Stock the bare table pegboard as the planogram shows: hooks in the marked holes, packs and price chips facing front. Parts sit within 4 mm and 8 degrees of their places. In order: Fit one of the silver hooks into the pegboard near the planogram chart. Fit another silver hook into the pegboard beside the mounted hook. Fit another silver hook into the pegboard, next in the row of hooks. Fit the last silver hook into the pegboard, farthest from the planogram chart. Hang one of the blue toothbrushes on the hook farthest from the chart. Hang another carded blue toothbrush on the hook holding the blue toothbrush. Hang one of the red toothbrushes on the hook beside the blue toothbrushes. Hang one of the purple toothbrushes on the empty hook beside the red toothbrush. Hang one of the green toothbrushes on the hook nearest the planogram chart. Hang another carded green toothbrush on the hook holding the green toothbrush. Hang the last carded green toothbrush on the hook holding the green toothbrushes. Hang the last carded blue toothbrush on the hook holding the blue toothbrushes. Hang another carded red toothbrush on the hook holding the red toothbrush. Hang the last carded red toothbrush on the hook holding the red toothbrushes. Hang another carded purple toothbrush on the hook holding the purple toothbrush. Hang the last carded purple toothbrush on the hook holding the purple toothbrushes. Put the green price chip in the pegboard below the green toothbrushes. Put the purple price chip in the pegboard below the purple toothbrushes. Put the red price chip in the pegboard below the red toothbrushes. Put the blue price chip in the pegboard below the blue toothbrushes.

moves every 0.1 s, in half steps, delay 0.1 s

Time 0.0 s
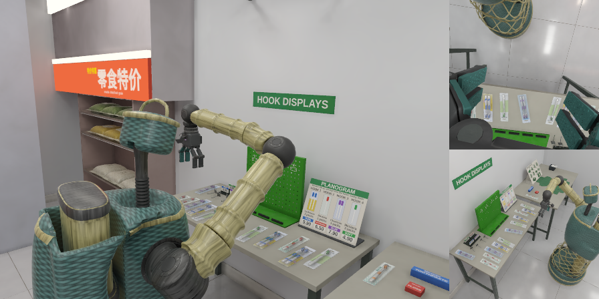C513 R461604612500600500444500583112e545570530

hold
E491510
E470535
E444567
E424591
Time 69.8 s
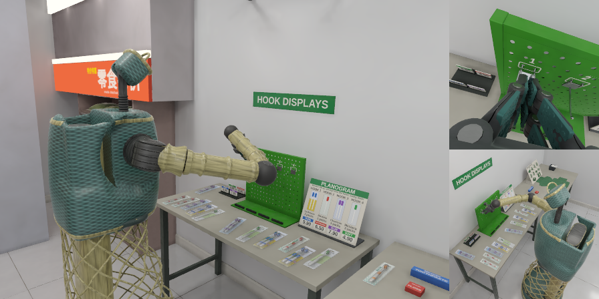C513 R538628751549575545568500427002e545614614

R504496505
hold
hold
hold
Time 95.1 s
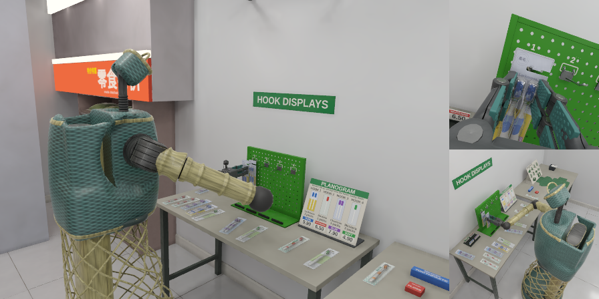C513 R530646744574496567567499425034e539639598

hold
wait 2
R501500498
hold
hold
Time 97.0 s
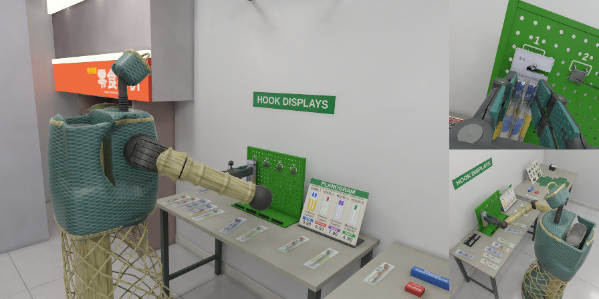C513 R538648751574497567567499425034e539639601

hold
hold
R503500502503500499500
R504500505
R506502506
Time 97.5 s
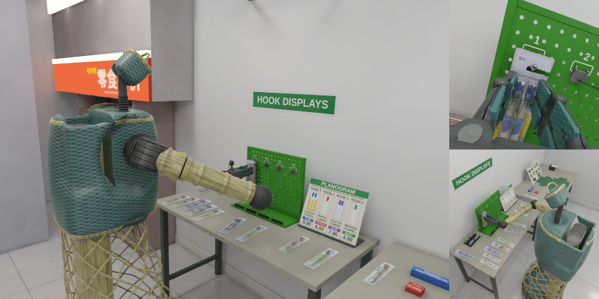C513 R539649751574496567567500425034e539639601

R506500506501500498500
R502500504
R499500502500500500520
hold
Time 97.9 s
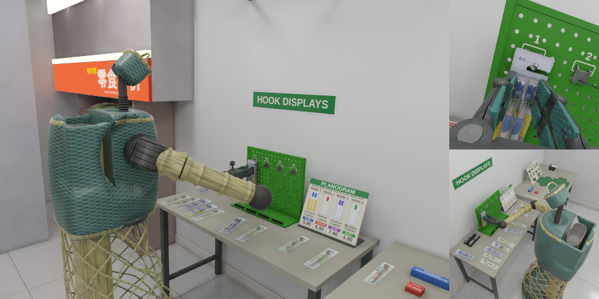C513 R540649752574495567567499425034e539639602

hold
hold
hold
hold
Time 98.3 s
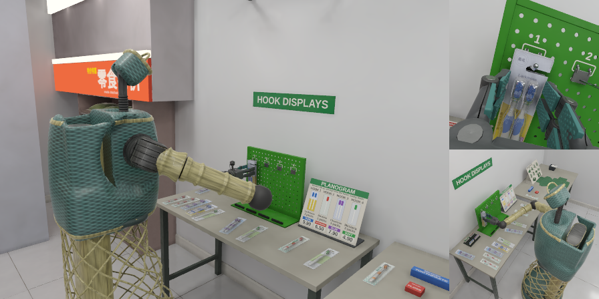C513 R540649752574495567567500425054e539639602

hold
hold
R486500488
R474500473
R465502448498500503500
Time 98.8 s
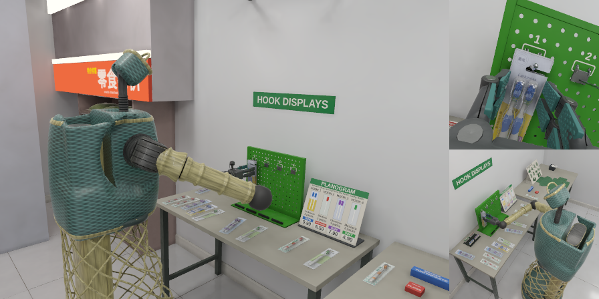C513 R538649750574495567567500426054e539639600

R466504425492500509500e504502440
R491512408483500518500
R523518400479500524491
R549520398474500528500
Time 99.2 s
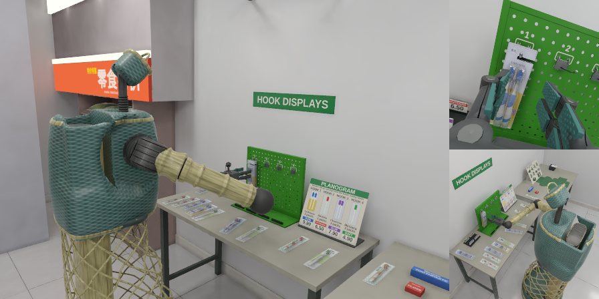C513 R534651733574508567567500426054e541636583

R563524398473500530500
R571522401473500530500e504436385
R574524403472500532500e498436395
R573526404472500532500e495432403
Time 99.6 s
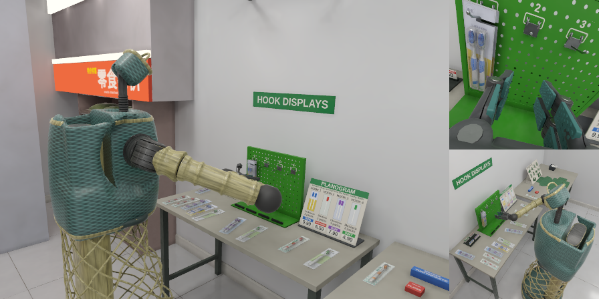C513 R547656711569537562567499426045e542622558

R573528404472500532500e491434412
R573528404472500532500e487440422
R573528404472500532500e485446432
R572530406472500532500
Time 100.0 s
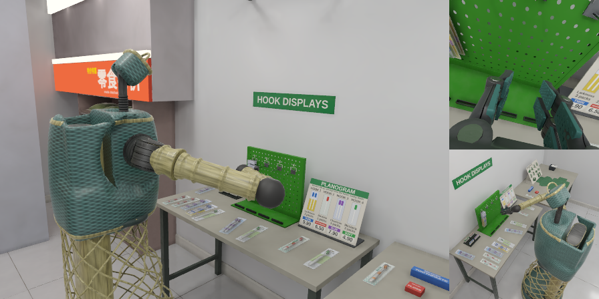C513 R561662693559561553567500426045e540612544

R572532406471500529500
R569534407471500529500
R566536407472500532500e491480475
R566538407472502532500e494490487
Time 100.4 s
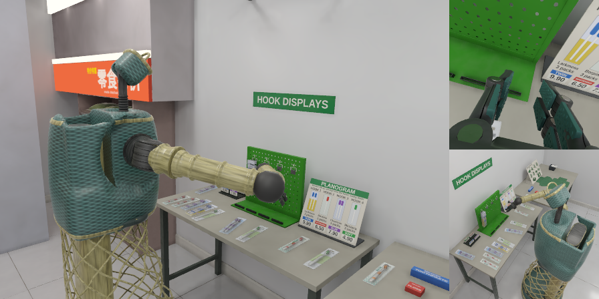C513 R577669672543582538568499426045e537602533

R565544406472502532500e497492491
R559550407472500532500e502496504
R551556409471500529500e505502511
R541560417472500527500e506510516
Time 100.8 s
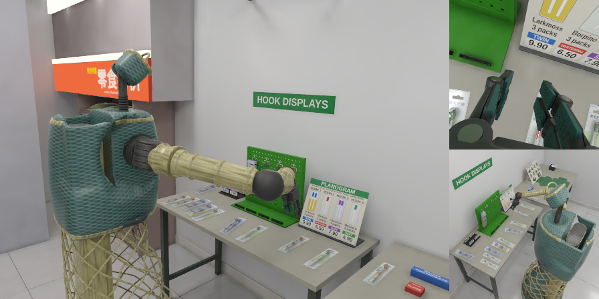C513 R593680649519597518568501426045e537601531

R527564427475500527500
R513554448480500520500
R504538469487500513500
R499516487
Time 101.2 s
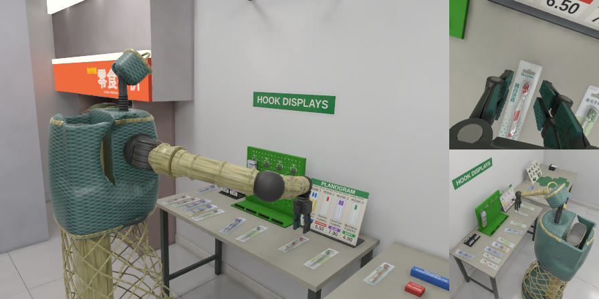C513 R598692636502600503568501426045e538603534

hold
R499498502498500499500
hold
R499500502
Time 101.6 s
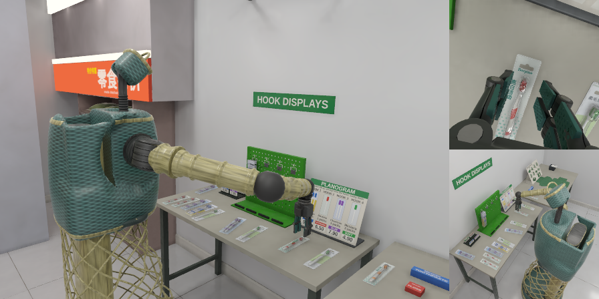C513 R598694634500600500568501426045e538603535

R494508498
R492520494498500499484
R493532496
R495536497
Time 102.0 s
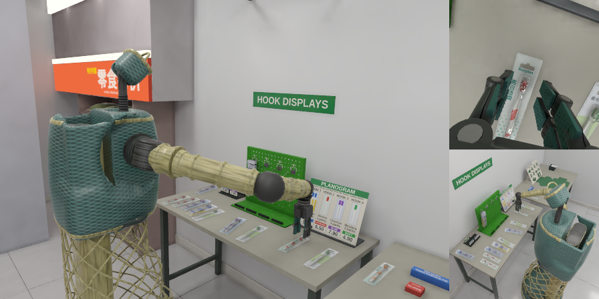C513 R597696633500600500568500426042e538604535

R497528498
R497516501
R496506502
hold
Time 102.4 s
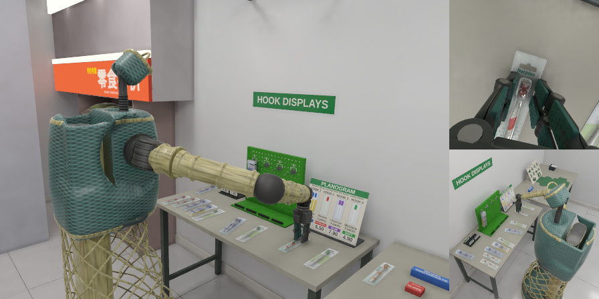C513 R597703633500600499568500426029e538606536

hold
R500498500500500500484
hold
hold
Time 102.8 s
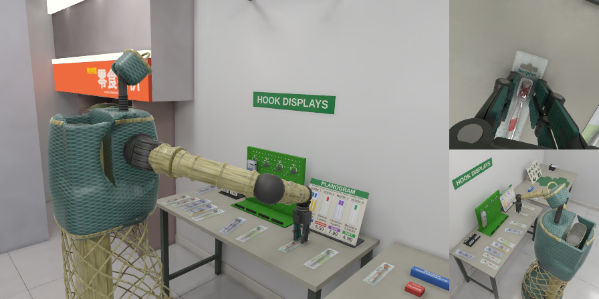C513 R597703633500600499568500426029e538606536

hold
hold
R499500502500500500497
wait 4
R497498501
hold
hold
hold
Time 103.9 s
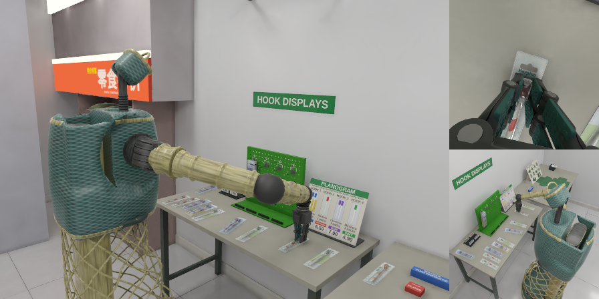C513 R597703633500600499568500426015e538606536

R499490502
R499478504501500498500
R498456513504500493500
R497438527511500488500
R490426548520500477500e488488471
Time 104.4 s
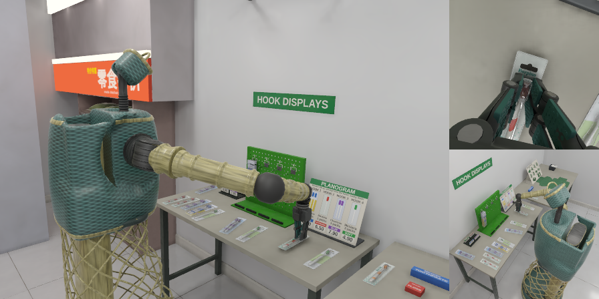C513 R597698634502600501568499426015e538604534

R480422570527500470500
R462426586532500466500
R452430593533502464500
R441442593533500464500
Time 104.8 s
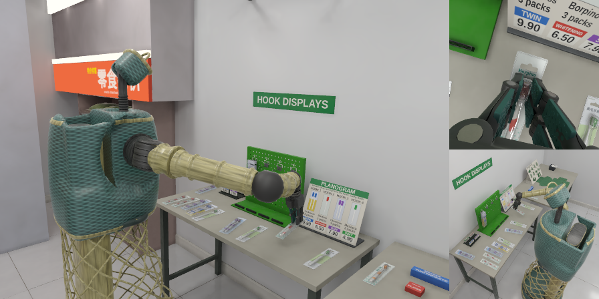C513 R591680651526594522567499426015e535600528

R435446594533500464500e497516498
R433450594533500464500e502524508
R433452594533500464500e507528522
R431454596533500464500e511538534
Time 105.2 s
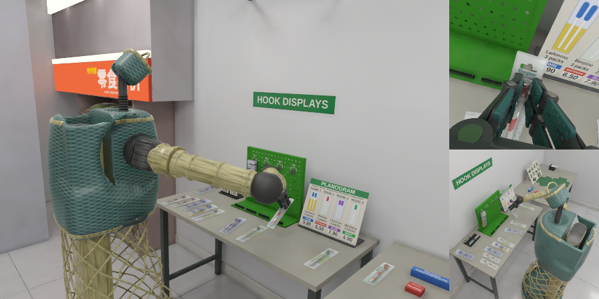C513 R579669668547579540566499425015e535603528

R429456597534500463500e513550542
R427458596534500463500e513562557
R428458594534500463500e512568568
R429462597534500463500e512574580
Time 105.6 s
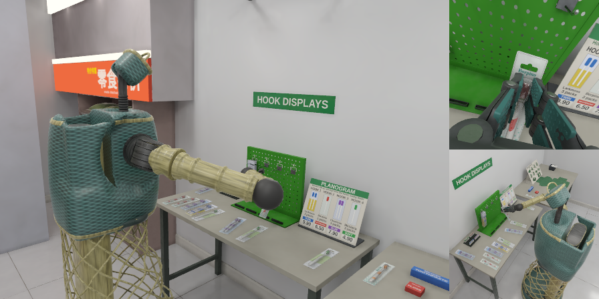C513 R564659689565551557566500425015e538613538

R430462598534500463500e509580592
R436464599533500464500e504580599
R449468596532500466500
R470478581525500473500
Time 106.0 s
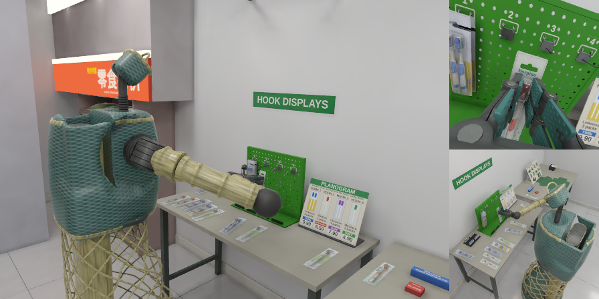C513 R549650710574517566566501425015e540629557

R492488562517500482500
R505494539
R508500520
hold
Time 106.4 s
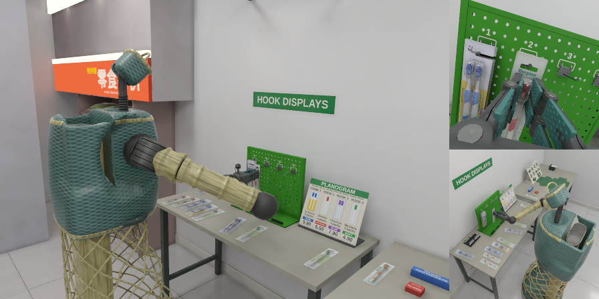C513 R547647724575498567567502425015e540636572

R502500501
hold
hold
R505500503
R507502507
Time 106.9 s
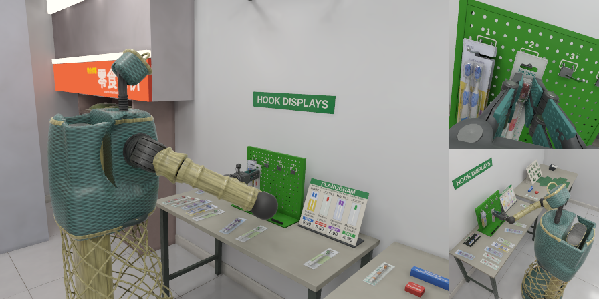C513 R547647725574498567567502426015e540636572

R509502511501500498500
R511500512
R511500512
R511502512
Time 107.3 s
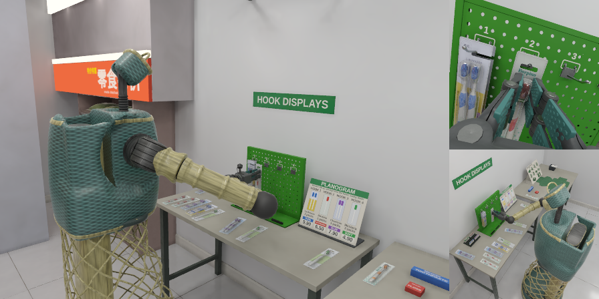C513 R549647727575497567567502425015e540636573

R514506514
R518506517
R526506522
R530504527e500504522
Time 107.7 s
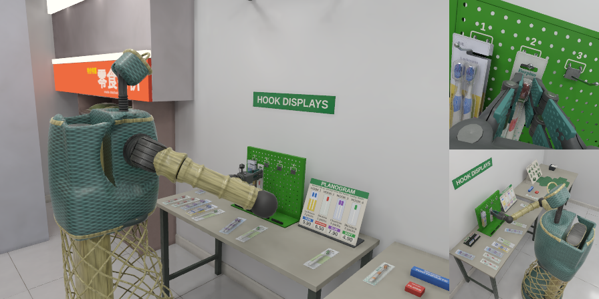C513 R553648730575497567567502425015e540636576

R527502525e499504519
R518500519e500502514
hold
R502500501
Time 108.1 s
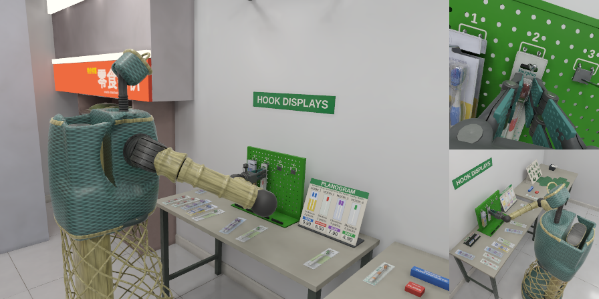C513 R559649735575497567567502425015e540637580

hold
hold
R501500503
R504500505
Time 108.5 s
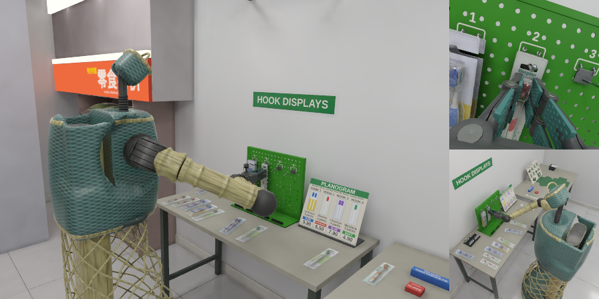C513 R559649735575497567567502426015e540637580

R506500506
R504500505
R501500503501502498500
R499500502501502498520
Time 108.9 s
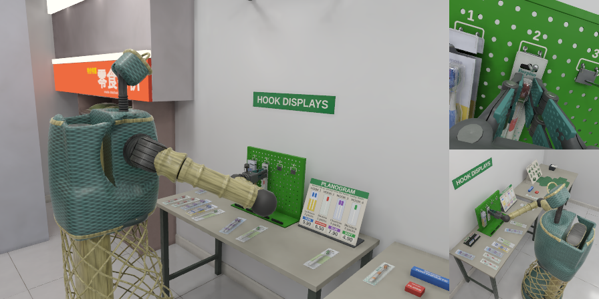C513 R560649736575497567567502425015e540637581

R499500502500500500500
hold
hold
hold
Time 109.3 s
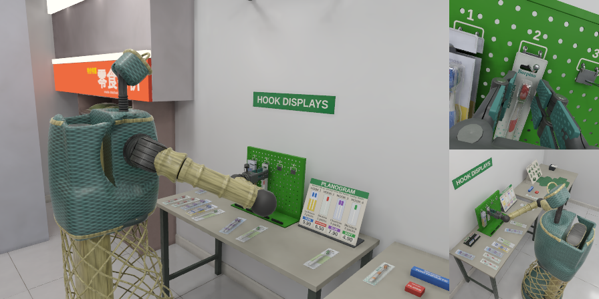C513 R560649736575496566566502425035e540637581

hold
R488500489
R473500475
R452502456497500501500
R439506443493500503500
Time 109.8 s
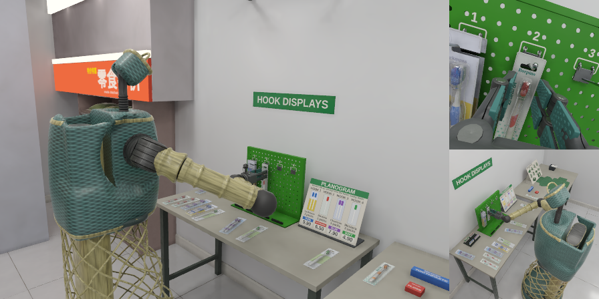C513 R557649734575497566566502425035e540637579

R442520442485500512500
R455534449474500521525
R465544455465498527500e505474470
R472550460458498530500e507470478
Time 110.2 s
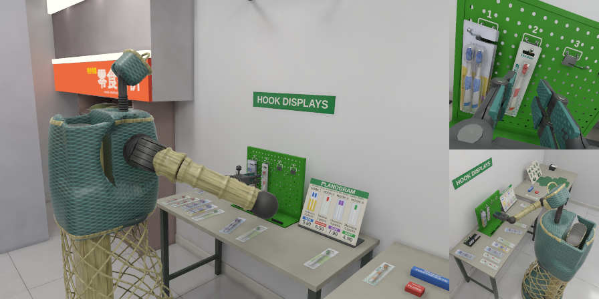C513 R546653722574510566566499425041e540635570

R473552461456498533500
R473552461458496534500
R471554461458494534500
R469552460457494536500
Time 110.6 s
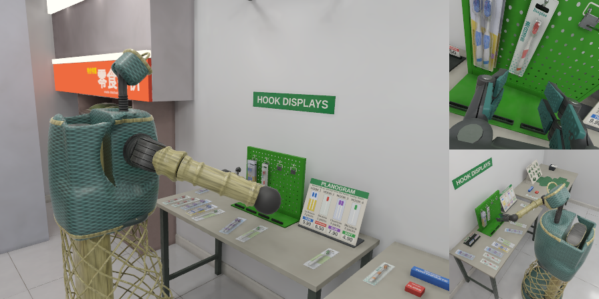C513 R539665712566546559569492428060e542627566

R470550458457494536500
R470550458457494536500e508474506
R469550460458492537500e506482509
R468550462458490537500e507482514
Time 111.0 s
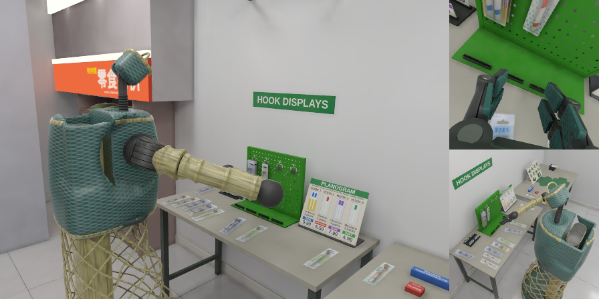C513 R533676703548577542575489435060e544621566

R468548462460490538500e506486516
R466546461460492538500e505494518
R468542462463492538500e503500521
R467540466467492536500e502504518
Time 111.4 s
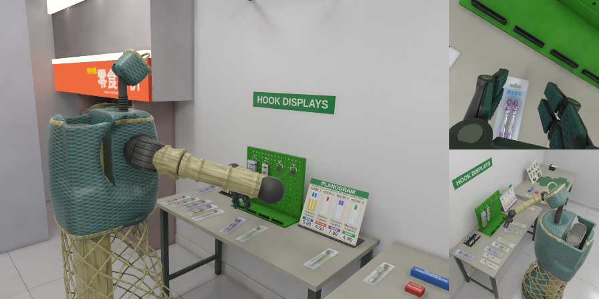C513 R525687694521596519582493443060e545618568

R475530476475492527500e501506517
R484518487485496516500
R493506493492498509500
hold
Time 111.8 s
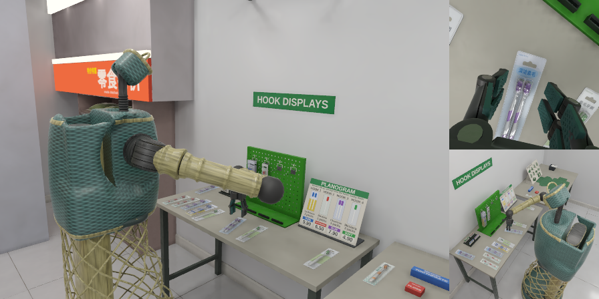C513 R520693689501600501586499448060e545619572

hold
hold
hold
R499512497
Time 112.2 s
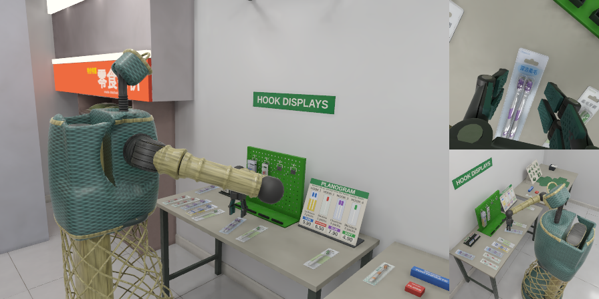C513 R520693688500600500586500449060e545619572

R499524494501500498485
R497534493
R497536493
R499530497
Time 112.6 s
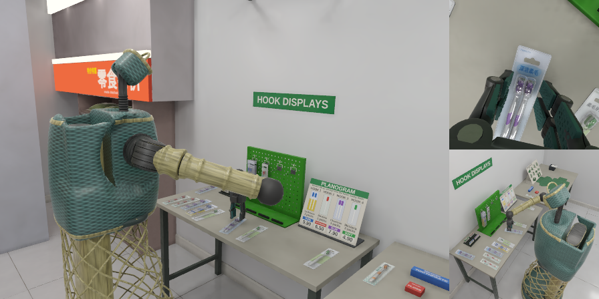C513 R520700687500600500586500449045e545622571

R500518500
R499508502
hold
hold
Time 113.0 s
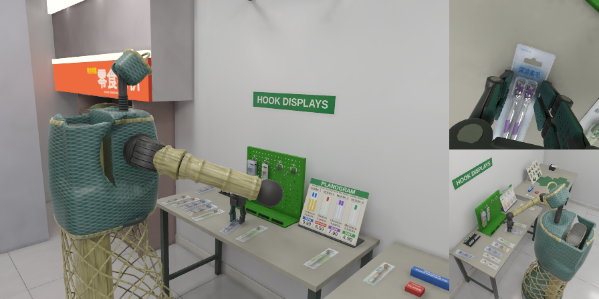C513 R520703687500600500586500449045e544623572

R500498500500500500484
hold
hold
R498500499498500499496
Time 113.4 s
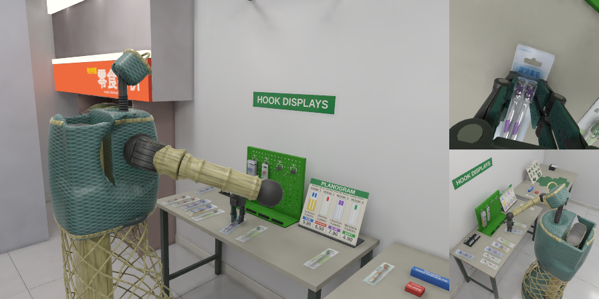C513 R520703687500600500586500449031e544622571

hold
R499500502500500500500
hold
R500500500
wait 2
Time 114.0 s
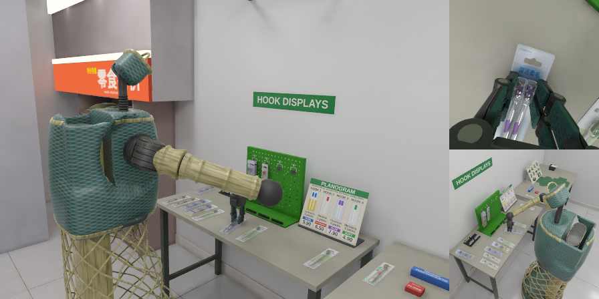C513 R520703687500600500586500449031e544622572

R500492500
R500480500501500498500e501498496
R503460502506502494500e502490487
R508444503512504486500e503480478
R519434508523506477500e500476467
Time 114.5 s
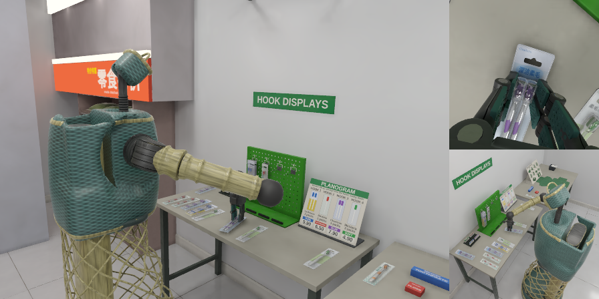C513 R520698687502600502586499448031e545621570

R527434510532508466500e497480455
R536434512537510462500e494484451
R540434512540510462500e490492453
R543438514540508462500
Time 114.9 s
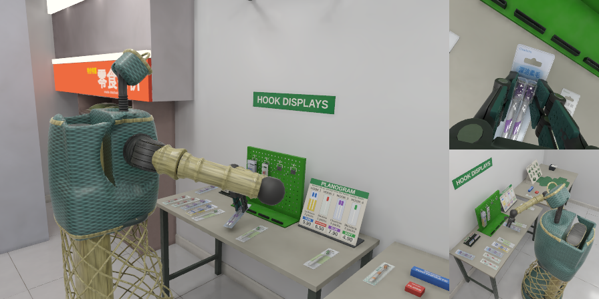C513 R526684689526594522581492442031e544617561

R547440517542508463500
R547442517542508463500
R549442516542508463500
R551442517544506462500e483524465
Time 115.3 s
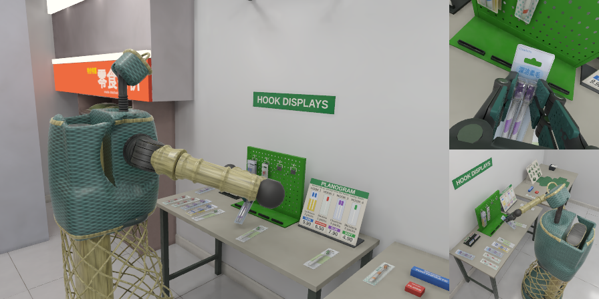C513 R536670692551573546574489434031e542617552

R552446520544506462500e482534469
R553448521546504463500e481538478
R554450524545504465500
R556456528545502465500
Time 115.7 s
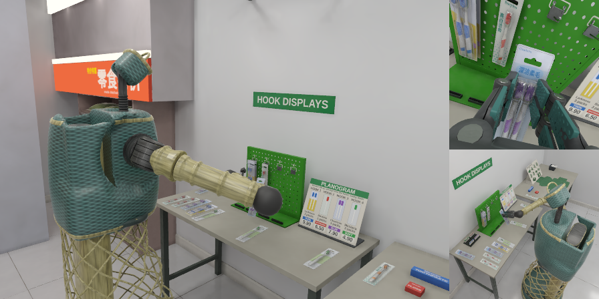C513 R547658696569539561569493428031e538622546

R554464531541502467500
R548478532532500473500
R541488532521500483500
R528496523511500491500
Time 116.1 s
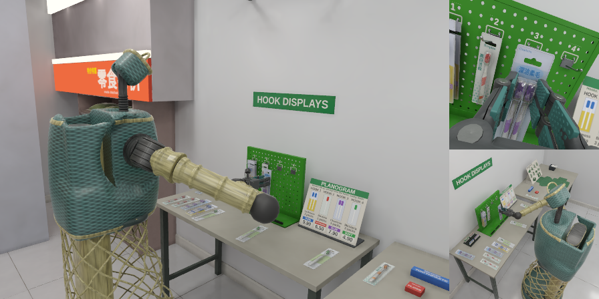C513 R559650703574503567567499426031e537630547

R516500515
hold
hold
R500500500
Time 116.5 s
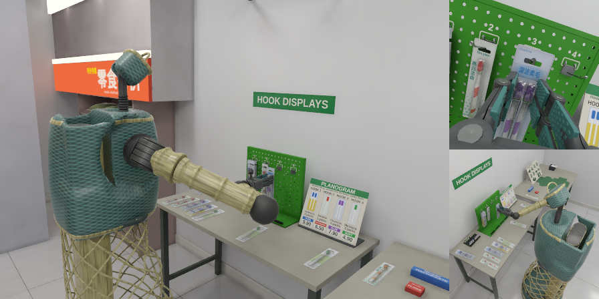C513 R563649706574496567567500425031e537632551

hold
R502500501
R502500504
R506500506
R511500509
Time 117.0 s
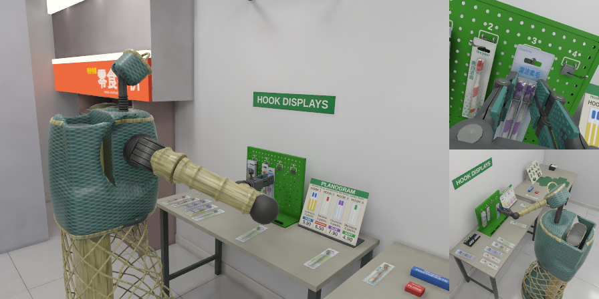C513 R564649707574497567567500425031e537632551

R511500512
R511500512e501506510
R511502512e501508510
R514504514e501506513
